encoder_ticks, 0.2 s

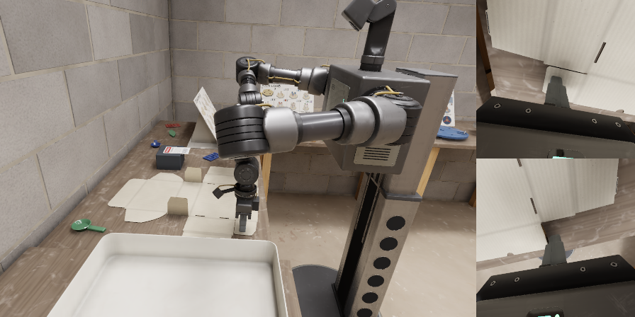R joints 95 16 -114 120 -68 -6 12, 407 -123 65, 0 0 -100, 0 -100 0, 0. L joints 90 26 -119 120 -65 -14 1, 405 197 15, 0 0 -100, 0 -100 0, 0. Torso joints 710. Base. Camera 398 924 581, 4 -91 -41, -100 -7 5
3134,2229,756,3417,1273,1979,2184,0,3078,2348,692,3417,1314,1892,2058,0,710,0,0,2048

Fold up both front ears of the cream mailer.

3109,2199,768,3385,1299,1962,2182,0,3079,2351,693,3421,1314,1894,2059,0,710,0,0,2048
